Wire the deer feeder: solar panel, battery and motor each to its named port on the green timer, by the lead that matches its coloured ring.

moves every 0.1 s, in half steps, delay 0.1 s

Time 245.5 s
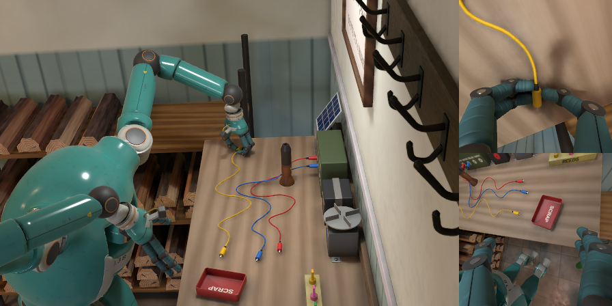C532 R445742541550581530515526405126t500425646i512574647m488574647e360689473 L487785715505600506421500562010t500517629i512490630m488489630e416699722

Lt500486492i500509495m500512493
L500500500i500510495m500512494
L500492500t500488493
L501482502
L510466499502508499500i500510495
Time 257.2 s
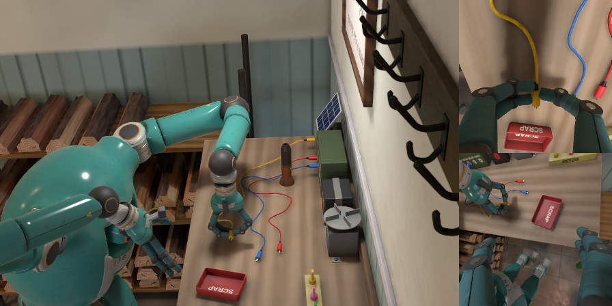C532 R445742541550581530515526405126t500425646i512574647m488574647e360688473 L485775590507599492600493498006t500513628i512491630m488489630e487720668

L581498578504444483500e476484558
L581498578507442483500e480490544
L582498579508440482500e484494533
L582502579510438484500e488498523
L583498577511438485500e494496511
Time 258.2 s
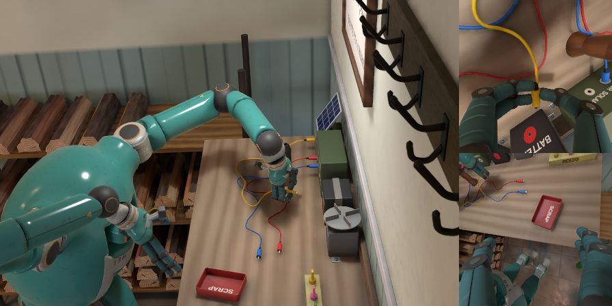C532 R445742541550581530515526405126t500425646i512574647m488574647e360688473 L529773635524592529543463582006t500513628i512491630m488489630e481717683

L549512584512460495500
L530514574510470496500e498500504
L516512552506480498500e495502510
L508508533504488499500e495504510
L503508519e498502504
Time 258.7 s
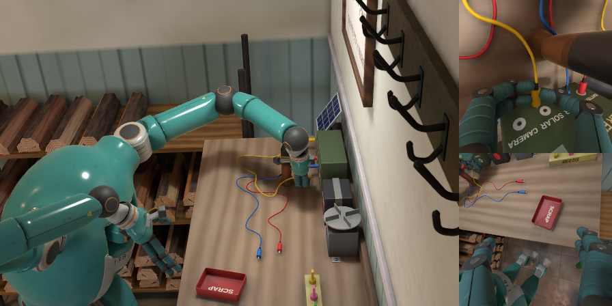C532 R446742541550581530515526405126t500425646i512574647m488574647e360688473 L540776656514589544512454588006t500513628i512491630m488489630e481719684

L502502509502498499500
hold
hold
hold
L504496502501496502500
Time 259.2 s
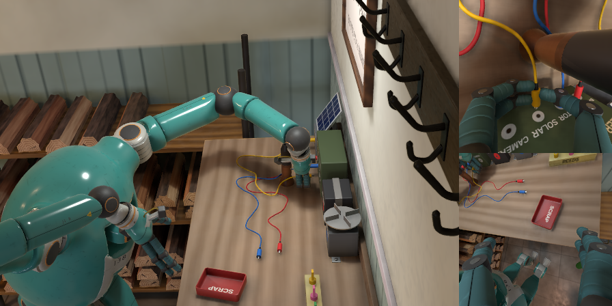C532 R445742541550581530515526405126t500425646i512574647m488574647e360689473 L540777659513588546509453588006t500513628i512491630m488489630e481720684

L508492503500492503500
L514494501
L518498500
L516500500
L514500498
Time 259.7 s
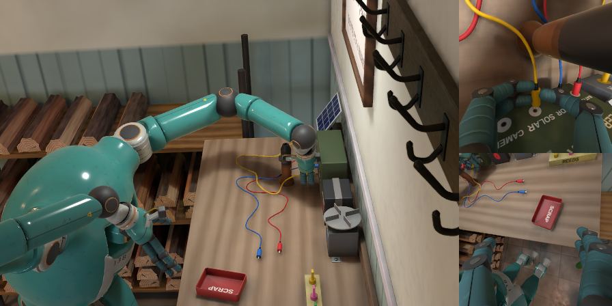C532 R445742541550581530515526405126t500425646i512574647m488574647e360689473 L543775659510588546507453588006t500513628i512491630m488489630e482720682

L514500498
L516500500
L517500501
L520502501
L520502501
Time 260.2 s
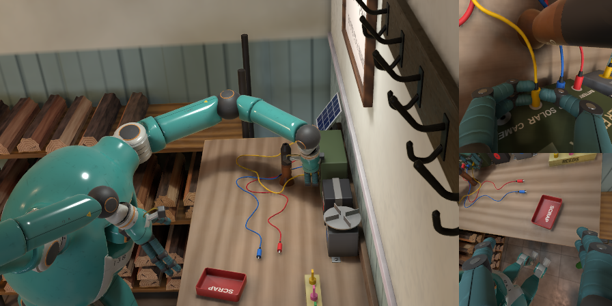C532 R445742541550581530515526405126t500425646i512574647m488574647e360689473 L546775659510588546507453588006t500513628i512491630m488489630e483721679

L523502502
hold
hold
hold
L510502502t500490494i500509495m500510495
L500500503500500500500t500498498i500500498m500502498
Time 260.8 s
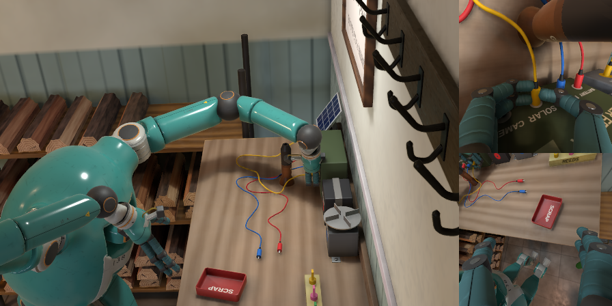C532 R445742541550581530515526405126t500425646i512574647m488574647e360688473 L547775659510588546507453588005t500513628i512491630m488489630e484721678

L500502503t500507502i500491500m500492500
L500500500t500510502i500489501m500489501
L499492496t500511502i500488501m500489501
L492480488500502500500t500506501m500493501
L485468476497510500500t500502500i500497500m500498500
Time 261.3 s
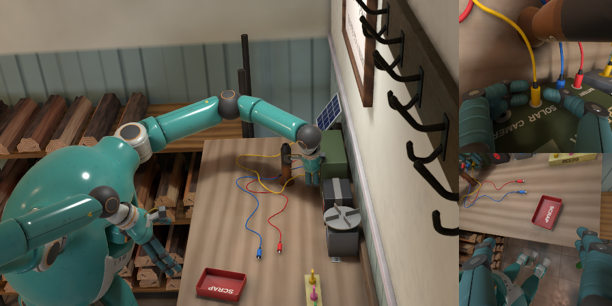C532 R446742541550581530515526405126t500425646i512574647m488574647e360689473 L547775658510588546507453588024t500521630i512481630m488480630e484721678

L477462462494520502500
L466470434490536504500
L458482412485548505500e492484509
L453494400482558507500e495486504
L455502396479566510500
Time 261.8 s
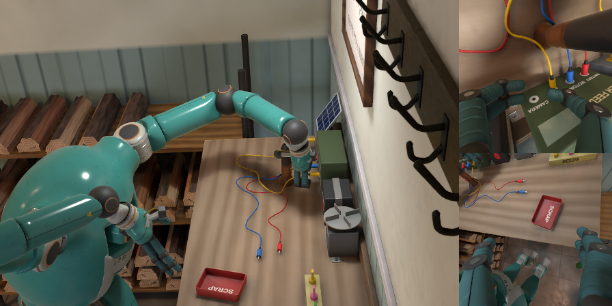C532 R445742541550581530515526405126t500425646i512574647m488574647e360688473 L540767644520591536531459586029t500524630i512478630m488478631e482716680

L455506393481572514500
L456506395482572516500
L458506394485572519500
L456506392486574520500e517510459
L458506391489570520500e520506443
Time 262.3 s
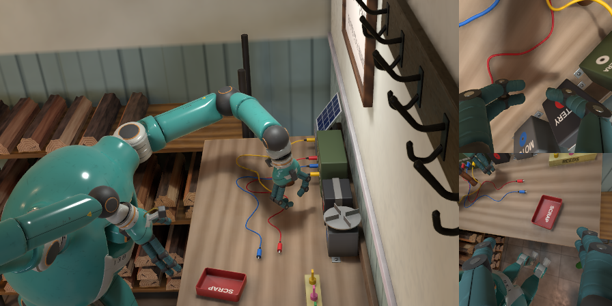C532 R445742541550581530515526405126t500425646i512574647m488574647e360688473 L528768614522597507582478552029t500523630i512478630m488478631e484717677

L459506395493564519500
L463510402496556517500
L469516418496544514500
L478526445498530510500
L488528471500518506500
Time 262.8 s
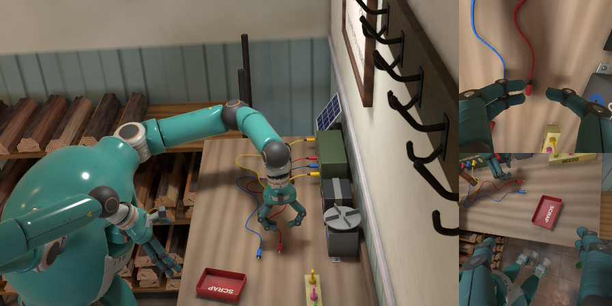C532 R445742541550581530515526405126t500425646i512574647m488574647e360688473 L518771586504600494600496500029t500523630i512478630m488478631e489721659

L495520488500510503500
L499510496
hold
hold
hold
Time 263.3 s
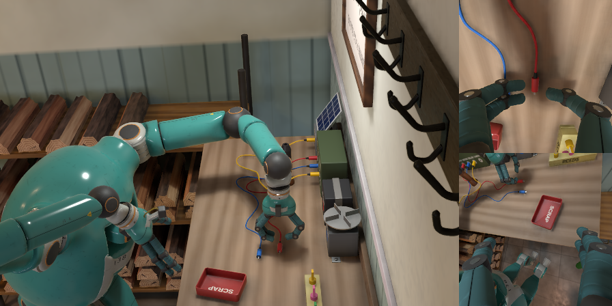C532 R445742541550581530515526405126t500425646i512574647m488574647e360688473 L516776582501600493600499491029t500523630i512478630m488478631e489724655

L498516501
L497530503
L498536501
L500530500
L500526500e500506503
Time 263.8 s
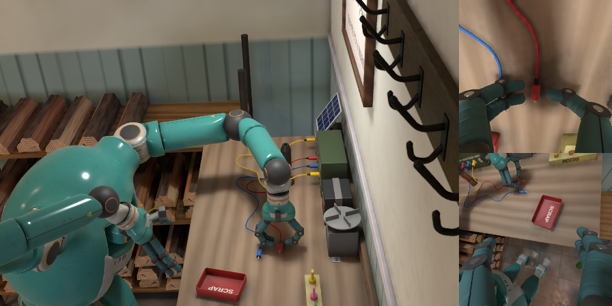C532 R445742541550581530515526405126t500425646i512574647m488574647e360688473 L516782582501600493600498491029t500523630i512478630m488478631e490727656

L498520501
hold
L500508500i500500501
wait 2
L500506500t500496501i500503502m500504500
Lt500495500i500504501m500505500
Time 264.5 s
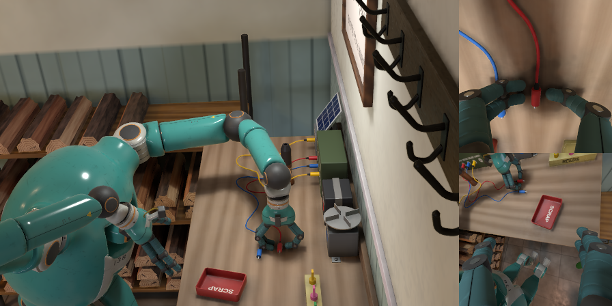C532 R445742541550581530515526405126t500425646i512574647m488574647e360688473 L516784582501600493600498491028t500523629i512478629m488478631e490727656

L500504500m500505500
Lt500497500i500504501m500505500
Li500504501m500505500
Lt500498500i500504501m500505500
Lt500497500i500504501m500505500
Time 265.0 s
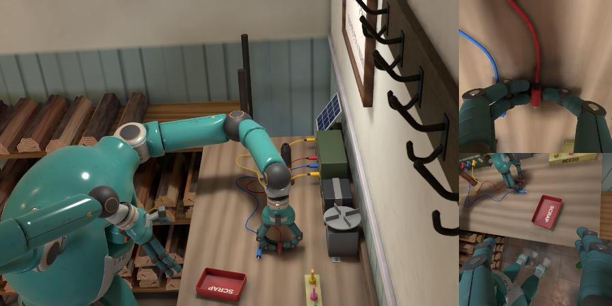C532 R445742541550581530515526405126t500425646i512574647m488574647e360689473 L516784582501600493600498491016t500518629i512484630m488486631e490727656

Lt500497500i500504501m500505500
Lt500496501i500504501m500505500
Lt500502501i500504501m500500499
Lt500502500i500504501m500499499
Lt500501500i500499500m500501499
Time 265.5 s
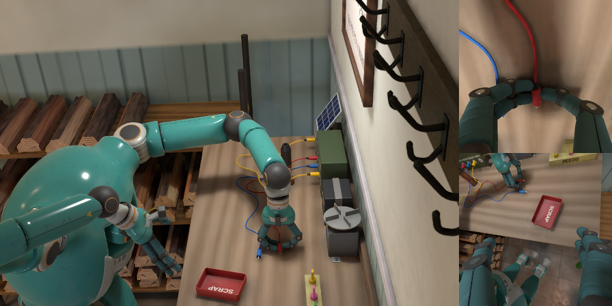C532 R445742541550581530515526405126t500425646i512574647m488574647e360688473 L516784582501600493600498491010t500516629i512489630m488489631e490727656

L501506502t500494498i500502499m500506498
Lt500488495i500506497m500510496
L500502503t500486492i500509495m500512494
L500494503t500487492i500510495
L500482503500498500500m500512493
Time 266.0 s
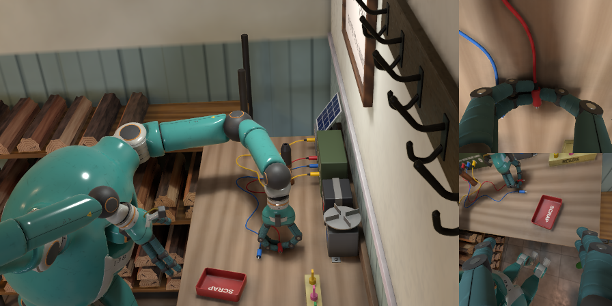C532 R445742541550581530515526405126t500425646i512574647m488574647e360689473 L516784582501600493600498491006t500513628i512490629m488490630e490727656

L502464506499484498500
L506456513500468500500
L518462532500450500500
L528476550500436500500
L533488559500428500500e490482546
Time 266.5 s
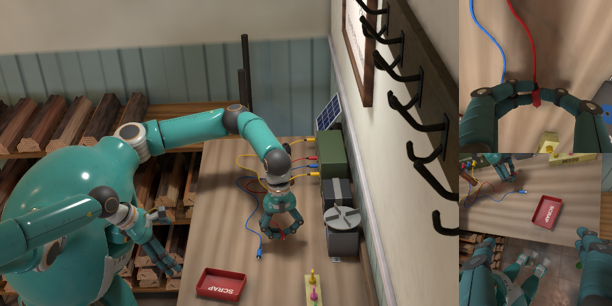C532 R445742541550581530515526405126t500425646i512574647m488574647e360689473 L518775588503600493598498520006t500513628i512491629m488490630e489724659

L531496560500424500500
L530498559500424500500
L530500559500424500500
L533500559500422500500
L534500560502424499500
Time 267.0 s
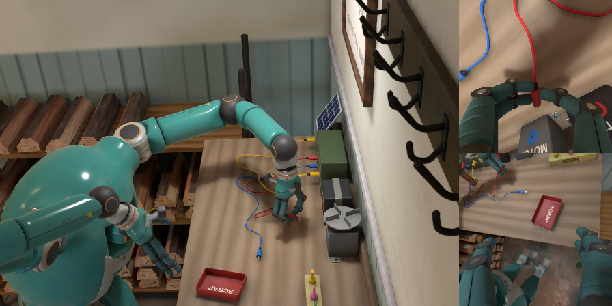C532 R445742541550581530515526405126t500425646i512574647m488574647e360688473 L527774604508600495561499579006t500513628i512491629m488490630e486721671

L536502554502434499500
L538506544500446500500e495496512
L534508526500462500500
L526506512502476499500
L517506504502486499500
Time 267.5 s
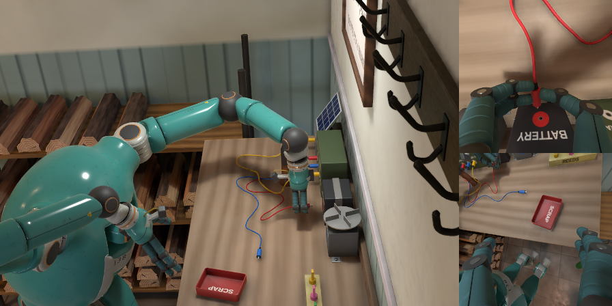C532 R445742541550581530515526405126t500425646i512574647m488574647e360688473 L536775616510600499515499599006t500513628i512491629m488490630e485720675

L507504502
L503502500500498500500
hold
hold
hold
L508500501500506500500
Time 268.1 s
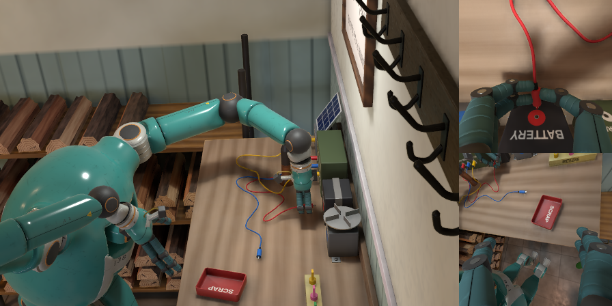C532 R445742541550581530515526405126t500425646i512574647m488574647e360688473 L538776616510599500510499600006t500513628i512491629m488490630e485721674

L517500501500510503500
L521502500500508503500
L520502499
L517500498
L516498500
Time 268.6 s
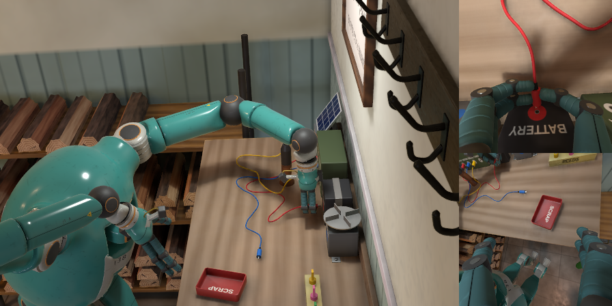C532 R446742541550581530515526405126t500425646i512574647m488574647e360688473 L541776616508600500515499599006t500513628i512491629m488490630e486722671

L514500498
L516500500
L518502500
L520502499
L520502499
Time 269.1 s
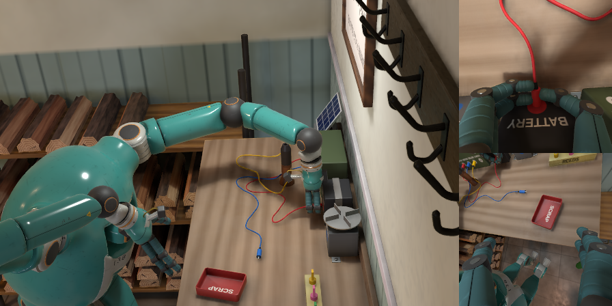C532 R445742541550581530515526405126t500425646i512574647m488574647e360688473 L545776616509600500515499599006t500513628i512491630m488490630e487723668

L521502500500500497500
L521504500
hold
hold
L510502502t500490494i500508496m500510495
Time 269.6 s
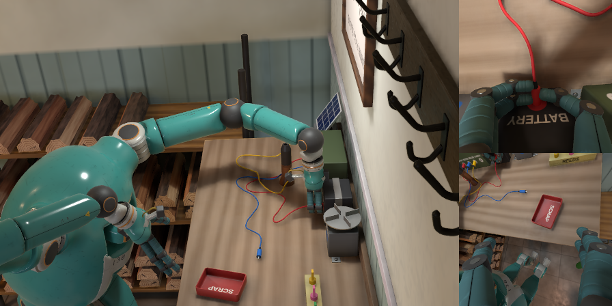C532 R445742541550581530515526405126t500425646i512574647m488574647e360688473 L545776616509600500515499599006t500513628i512490629m488490630e487723667

L501500502t500498499i500500499m500501498
L501502502t500507501i500491501m500491500
L501500502t500510503i500489501m500489500
L498490501t500511503i500488501m500488501
L492478497501504502500t500506501i500493501m500493501
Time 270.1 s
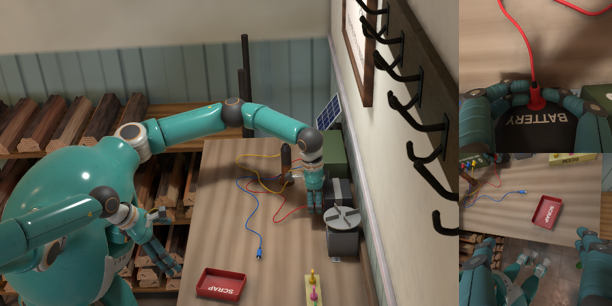C532 R446742541550581530515526405126t500425646i512574647m488574647e360688473 L546776616510600500515499599021t500520630i512482630m488482630e487723668

L477466491500516500500t500502499i500497500m500497500
L459462480498534501500t500499499e492476515
L442472461498554501500i500501500
L429488440500572500500
L428500433501580502500
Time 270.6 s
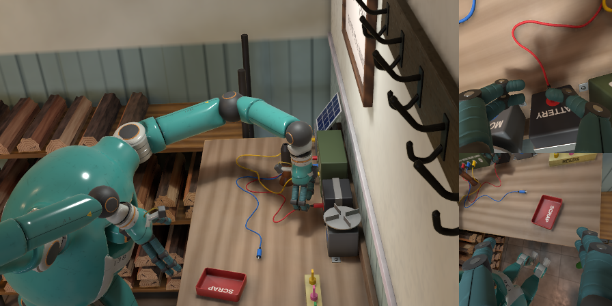C532 R445742541550581530515526405126t500425646i512574647m488574647e360689473 L535768610509600497545499589028t500523629i512478631m488478630e486718670

L431504433500584503500
L432504434498584501500e506502476
L434506436498584501500e506500471
L434504433498584501500e508504461
L435508432500582503500e509508452
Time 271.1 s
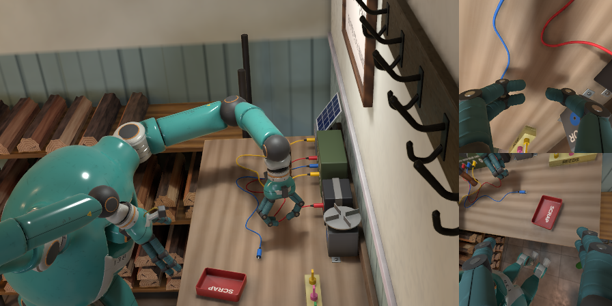C532 R445742541550581530515526405126t500425646i512574647m488574647e360688473 L517769591504600493595498531028t500523630i512478631m488478630e487719664

L437510433500574500500
L440514441500564500500
L456524459498548501500
L476528476498530501500
L491522489500514500500
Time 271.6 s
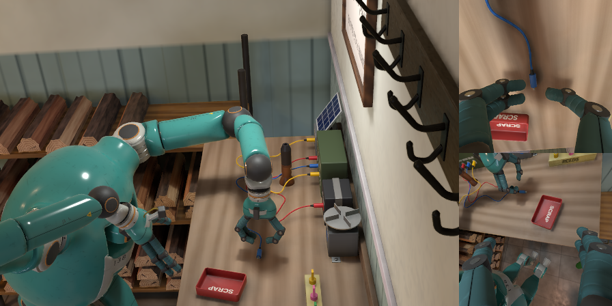C532 R445742541550581530515526405126t500425646i512574647m488574647e360688473 L503773576499600493596499473028t500523630i512478631m488478630e489722653

L496512495500506500500
hold
hold
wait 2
L501504507500484500500
L501508513500470500500
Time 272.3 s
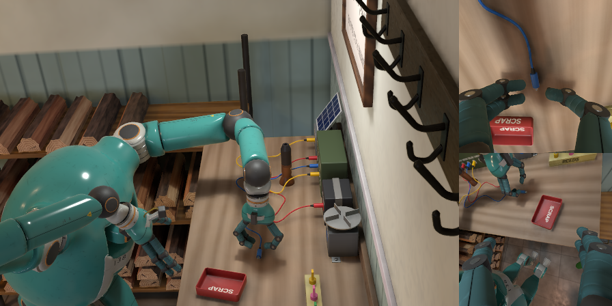C532 R445742541550581530515526405126t500425646i512574647m488574647e360688473 L502776575499600493595499469028t500523630i512478631m488478630e490724651

L499516514500472500500
L499522508500478500500
L498528504
L498530501
L500526500500500500500e500506500
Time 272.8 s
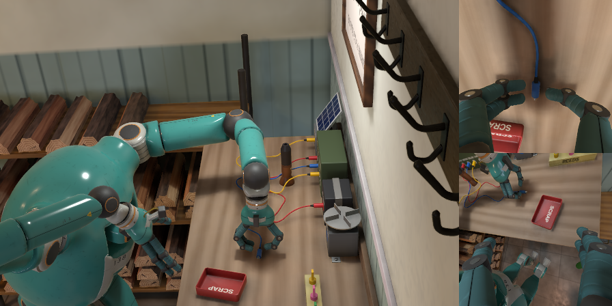C532 R445742541550581530515526405126t500425646i512574647m488574647e360688473 L502781577501600493599498489028t500523630i512478631m488478630e490726654

L500520500
L500510500
hold
Li500499501
hold
Lt500497500i500503501m500504500
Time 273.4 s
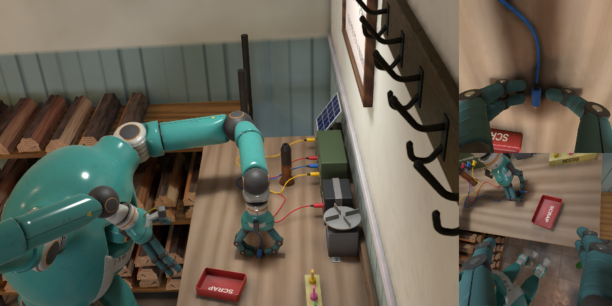C532 R445742541550581530515526405126t500425646i512574647m488574647e360688473 L502784577501600493599498489028t500523629i512479630m488478630e490727654

Lt500496500i500504501m500505500
L501504502
L501502502t500497500i500504501m500505500
Lt500497500i500504501m500505500
Li500504501m500505500
Lt500497500i500504501m500505500
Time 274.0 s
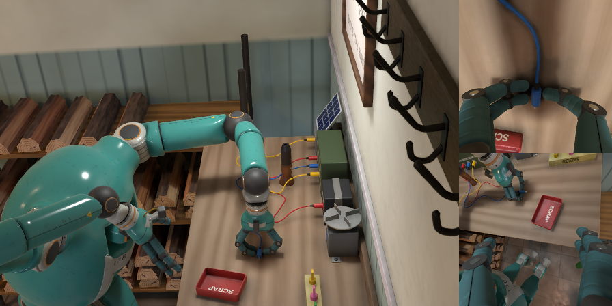C532 R445742541550581530515526405126t500425646i512574647m488574647e360688473 L502784577501600493599499489017t500518629i512484630m488484631e490727655

Lt500497500i500504501m500505500
Lt500496500i500504501m500505500
Lt500501500i500504501m500500499
Li500504501m500499500
Lt500500499i500499500m500501499
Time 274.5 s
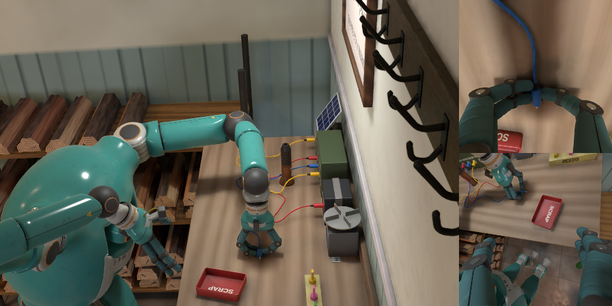C532 R445742541550581530515526405126t500425646i512574647m488574647e360688473 L502784577501600493599498489009t500515630i512489630m488489631e490727655

Lt500493497i500502499m500506498
Lt500488494i500506496m500510495
Lt500486492i500509495m500512494
Li500510495
Lm500512494
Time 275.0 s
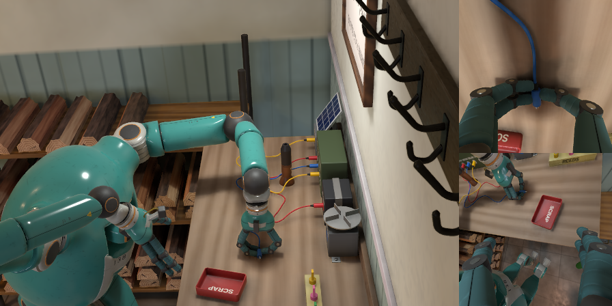C532 R445742541550581530515526405126t500425646i512574647m488574647e360688473 L502784577501600493599498489006t500513628i512490629m488490630e490727655

L500492500t500488493
L500482500500498500500i500510495
L503468500500486500500t500487493
L510460502500470500500
L527464503497450500500
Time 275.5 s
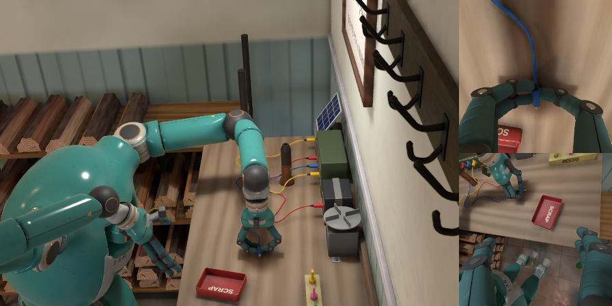C532 R446742541550581530515526405126t500425646i512574647m488574647e360688473 L502781577501600493600499493006t500513628i512491630m488490631e490726655

L544474504499436498500
L555486505500428500500
L559494504500424500500e499490493
L559500504499424498500e499490490
L558500505499422498500e501494486
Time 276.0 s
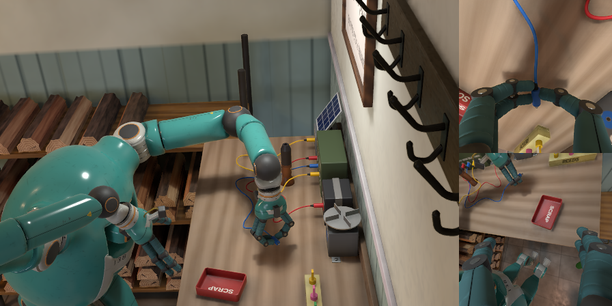C532 R446742541550581530515526405126t500425646i512574647m488574647e360688473 L514774579506600493586499550005t500513629i512491630m488490631e489722654

L558500505499422498500e501496480
L561502506500424497500
L558502503500432497500
L552510502502442499500
L541510501500460497500
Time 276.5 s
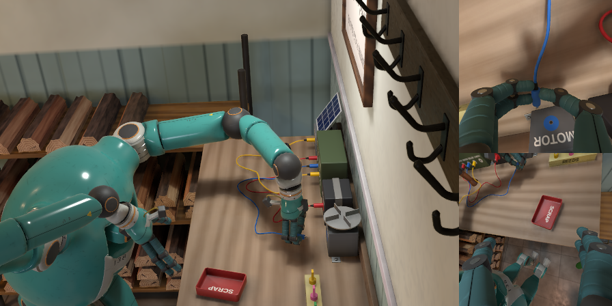C532 R445742541550581530515526405126t500425646i512574647m488574647e360688473 L530774581511599497533500594005t500513629i512491630m488490631e489722648

L528508499499474498500
L516506500500486500500
L508502501500494500500
L504500499499498498500
hold
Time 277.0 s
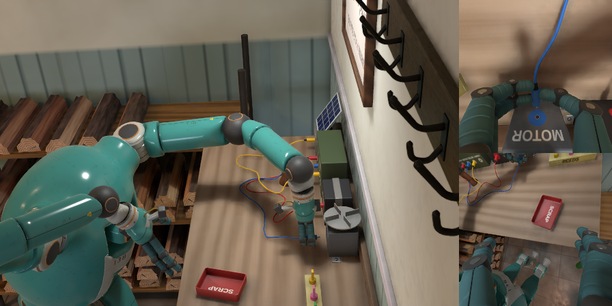C532 R445742541550581530515526405126t500425646i512574647m488574647e360688473 L537776581512599499510500599005t500513629i512491630m488490631e490723644

hold
L506498500500502500500
L513496502500504503500
L517496501500504503500
L518500500
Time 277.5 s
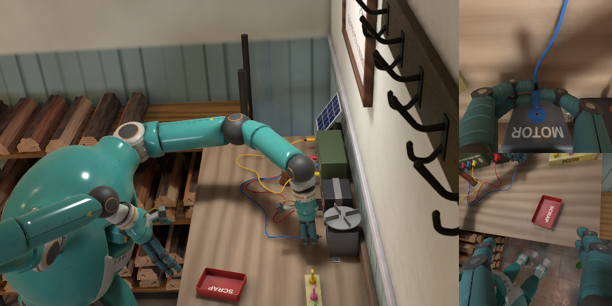C532 R445742541550581530515526405126t500425646i512574647m488574647e360688473 L538776581511599498511500599005t500513629i512491630m488490631e489723643

L517500498
L514500498
L514500498
L517500501
L518502500
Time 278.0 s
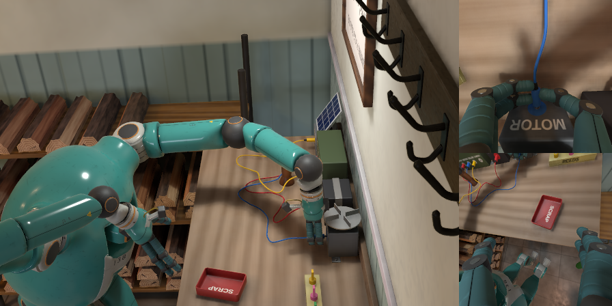C532 R445742541550581530515526405126t500425646i512574647m488574647e360688473 L542775581511599498512500599005t500513629i512491630m488490631e489724639

L521502500
L520502499
L524502500
hold
L521504500
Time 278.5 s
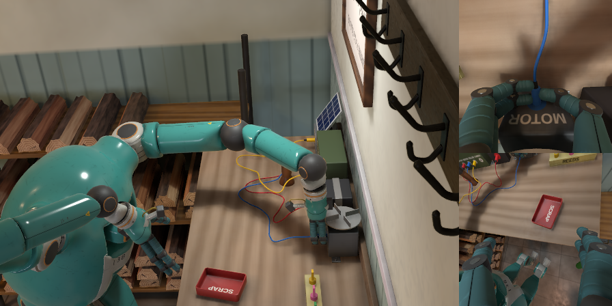C532 R445742541550581530515526405126t500425646i512574647m488574647e360688473 L544775581510599499512500599005t500513628i512490630m488490631e489724636

hold
hold
L511502501t500490493i500508495m500510494
L501500502500500500500t500500499i500497499m500498498
L501502502t500513501i500486501m500487500
L501500502t500517502i500481501m500481500
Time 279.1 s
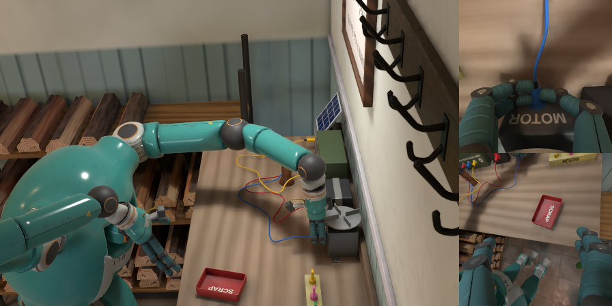C532 R445742541550581530515526405126t500425646i512574647m488574647e360688473 L544775581511599498513500599007t500513628i512490630m488490631e489724638

L497490500t500517502i500482501m500482501
L492476499i500490500m500489500
L481464503500498494500t500504501e498470525
L467456508499496487500m500499500e499464551
L448452513499492480500t500499500
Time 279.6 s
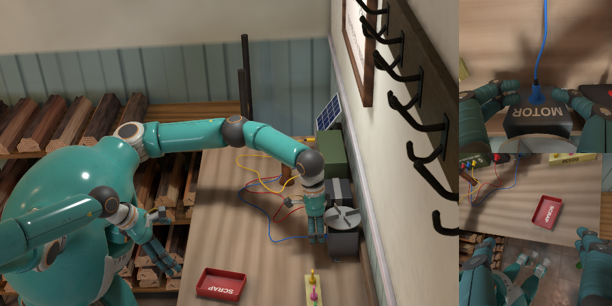C532 R446742541550581530515526405126t500425646i512574647m488574647e360688473 L542771581512599499512500599045t500532630i512470631m488470631e489721640

L434450518498490473500t500499499
L423448522498490467500
L413446525498488464500
L413452525500488466500
L422456523501490470500
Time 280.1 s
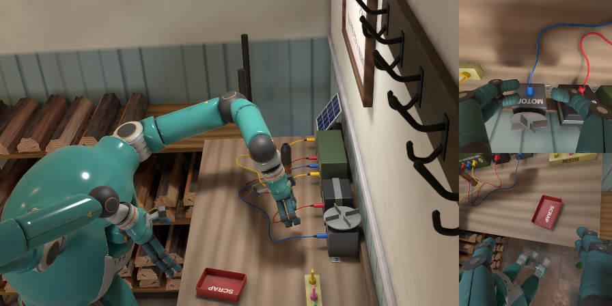C532 R445742541550581530515526405126t500425646i512574647m488574647e360688473 L525757586539592499503500600044t500531630i512470631m488470631e487711658

L439466518500492479500e487466509
L458476513501494489500e490472504
L475486508502496493500e496488495
L489492502
L496500501
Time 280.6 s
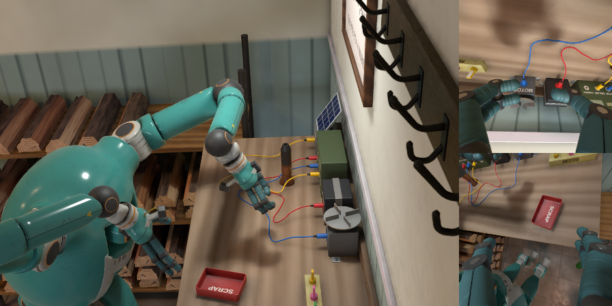C532 R445742541550581530515526405126t500425646i512574647m488574647e360688473 L510748590556583502496500600044t500531630i512470631m488470631e484704662

hold
hold
hold
hold
hold
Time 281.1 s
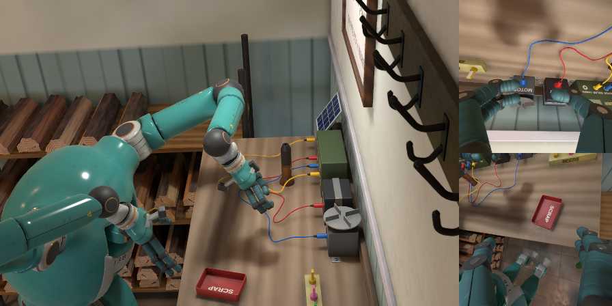C532 R445742541550581530515526405126t500425646i512574647m488574647e360688473 L510748590556583502496500600044t500531630i512470631m488470631e484704662

hold
hold
hold
hold
hold
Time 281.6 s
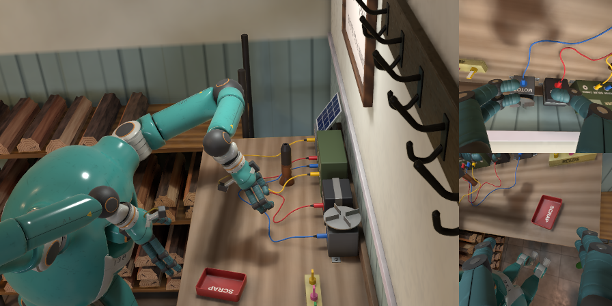C532 R445742541550581530515526405126t500425646i512574647m488574647e360688473 L510748590556583502496500600044t500531630i512470631m488470631e484704662

done
